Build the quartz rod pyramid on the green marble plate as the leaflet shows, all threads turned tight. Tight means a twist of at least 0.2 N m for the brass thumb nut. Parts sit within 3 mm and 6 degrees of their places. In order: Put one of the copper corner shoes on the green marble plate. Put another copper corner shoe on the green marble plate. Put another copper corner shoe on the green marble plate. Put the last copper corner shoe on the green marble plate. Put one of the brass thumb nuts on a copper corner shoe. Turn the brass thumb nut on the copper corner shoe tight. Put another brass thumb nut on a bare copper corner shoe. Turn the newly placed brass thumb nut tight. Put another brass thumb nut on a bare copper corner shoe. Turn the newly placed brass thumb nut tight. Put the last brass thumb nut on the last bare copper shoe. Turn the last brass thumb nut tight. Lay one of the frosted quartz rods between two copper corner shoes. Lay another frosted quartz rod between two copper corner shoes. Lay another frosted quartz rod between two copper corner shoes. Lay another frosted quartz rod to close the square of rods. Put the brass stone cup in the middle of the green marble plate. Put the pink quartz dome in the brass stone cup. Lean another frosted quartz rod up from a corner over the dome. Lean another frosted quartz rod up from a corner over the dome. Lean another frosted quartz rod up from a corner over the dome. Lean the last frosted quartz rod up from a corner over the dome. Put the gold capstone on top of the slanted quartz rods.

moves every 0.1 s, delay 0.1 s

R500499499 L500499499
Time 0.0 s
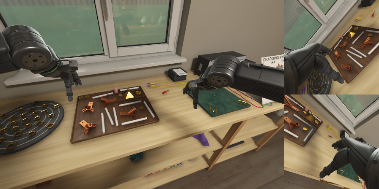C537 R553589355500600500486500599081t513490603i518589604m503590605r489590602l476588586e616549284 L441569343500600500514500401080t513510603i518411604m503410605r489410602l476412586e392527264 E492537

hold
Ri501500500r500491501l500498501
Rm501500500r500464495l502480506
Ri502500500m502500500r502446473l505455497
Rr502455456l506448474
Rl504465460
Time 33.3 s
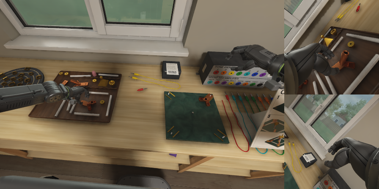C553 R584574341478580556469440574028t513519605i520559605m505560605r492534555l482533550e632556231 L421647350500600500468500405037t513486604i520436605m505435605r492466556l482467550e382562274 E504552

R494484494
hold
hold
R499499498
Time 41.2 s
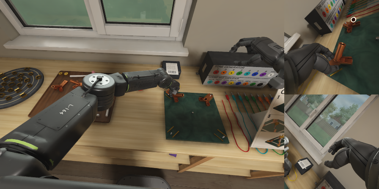C553 R582569339477577560473436572028t513519605i520559605m505560605r492534555l482533550e631555230 L547648361507600494426501433022t515479604i519444606m505445605r491464547l482465543e468580309 E504552

hold
hold
L499498499
Lt501471489i498516494
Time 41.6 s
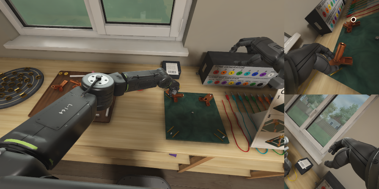C553 R582569339477577560473436572028t513519605i520559605m505560605r492534555l482533550e631555230 L547648361507600494426501433022t514479604i520444606m505445605r491464547l482465543e467580309 E504552

hold
L499498499499503500500
L499498499499507500500e506509496
L498498500499509500500
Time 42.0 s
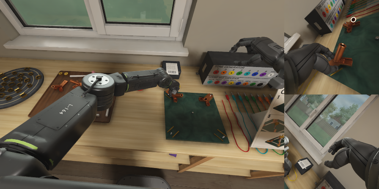C553 R582569339477577560473436572028t513519605i520559605m505560605r492534555l482533550e631555230 L547648362507600493425501434022t512479604i519444605m505444605r491464547l482465543e467580309 E504552

L498500499
hold
L499501498
L499502498
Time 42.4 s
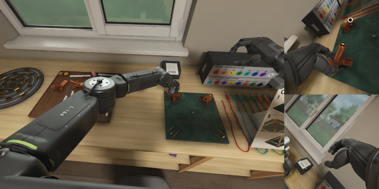C553 R582569339477577560473436572028t513519605i520559605m505560605r492534555l482533550e631555230 L547648362507599492420500440022t512479604i519444605m505444605r491464547l482465543e469582308 E504552

L499504498
L499507498
L499509499
L498508499
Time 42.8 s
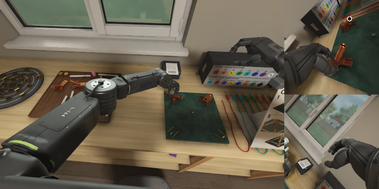C553 R582569339477577560473436572028t513519605i520559605m505560605r492534555l482533550e631555230 L547650362507599492420501440022t512479604i519444605m505444605r491464547l482465543e469584307 E504552

R499499499
hold
hold
hold
